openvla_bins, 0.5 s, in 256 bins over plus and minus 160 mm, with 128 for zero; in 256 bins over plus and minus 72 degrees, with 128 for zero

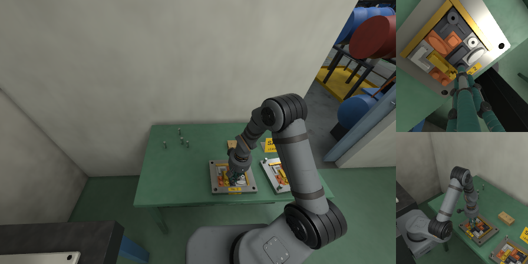R 192 246 851, 0 70 72, 100 -3 3, 14. Base. Camera 1697, 0 -70 -72

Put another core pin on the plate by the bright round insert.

143 78 158 128 128 128 40 128 128 128
